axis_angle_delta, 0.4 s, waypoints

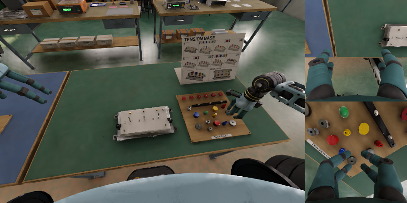R 358 -468 67, 0 0 -100, 78 -62 -1, 21, tips 19 -19 131, 19 19 131, -19 19 131, -19 -19 131. L 378 361 311, 0 0 -100, 0 -100 0, 112, tips 19 66 131, 19 -66 131, -19 -66 131, -19 66 131. Base. Camera 124 -10 576, 57 -8 -81, -13 -99 0

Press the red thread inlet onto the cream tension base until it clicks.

right position: 5.3 -3.2 -0.6; rotation: -0.84 -0.55 -0.03 0.5; gripper: 2.1; thumb: 0.0 0.1 0.0; index: 0.0 0.0 0.0; middle: 0.0 0.0 0.0; ring: 0.0 0.0 0.0
left position: 0.0 0.0 0.0
base: 0.0 0.0 0.0
